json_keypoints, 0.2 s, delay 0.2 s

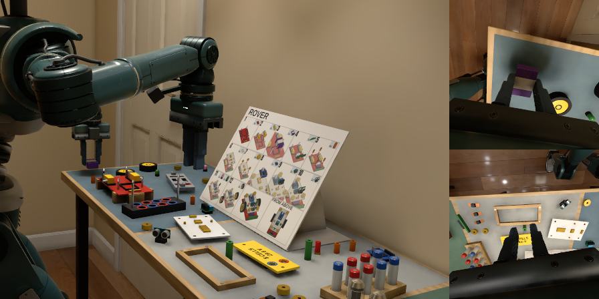R 278 -423 221, 0 0 -100, -19 98 0, 22. L 300 358 46, 0 0 -100, 100 -2 0, 33. Base. Camera -204 -1395 471, 48 85 -20, 87 -48 5
{"right": {"points": [277.8, -423.3, 340.8, 281.9, -443.7, 220.7, 274.1, -402.5, 220.8]}, "left": {"points": [299.8, 358.1, 165.9, 326.8, 357.1, 46.0, 273.9, 358.0, 45.8]}, "base": [0.0, 0.0, 0.000]}

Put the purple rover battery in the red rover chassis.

{"right": {"points": [277.7, -423.4, 340.7, 281.8, -443.8, 220.7, 274.0, -402.7, 220.7]}, "left": {"points": [306.3, 291.7, 219.5, 316.1, 291.0, 99.5, 296.0, 291.1, 99.5]}}
